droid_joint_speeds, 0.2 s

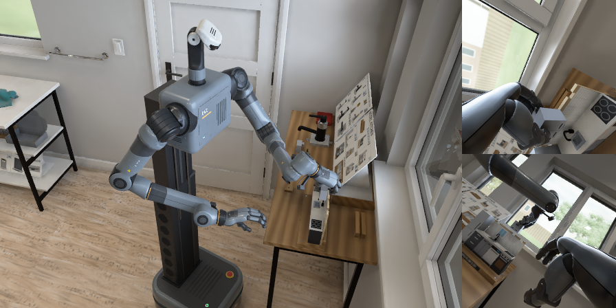R joints -35 26 -30 114 -12 12 16, 399 -109 1034, 61 36 -71, 61 36 71, 63, tips 17 7 124, 27 86 125, 6 86 125, -16 86 121. L joints 29 15 -41 90 -16 -103 48, 583 156 1116, -12 46 -88, -95 -30 -3, 36, tips 17 -19 123, 26 -72 125, 6 -71 125, -13 -42 57. Torso joints 905. Base. Camera 885 -1120 2240, -41 68 -61, 85 53 2

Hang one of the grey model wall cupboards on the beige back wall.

[0.00, 0.00, 0.00, 0.00, 0.00, 0.00, 0.00, 0.34, 0.000, 0.000, 0.000, 0.000, 0.000, 0.000, 0.000, 0.000, 0.000, 0.000, 0.000, 0.000, -0.03, -0.04, -0.09, -0.21, -0.02, 0.19, 0.09, 0.77, 0.000, 0.000, 0.000, 0.000, 0.000, 0.000, 0.000, 0.000, 0.000, 0.000, 0.000, 0.000, 0.000, 0.000, 0.000, 0.00]
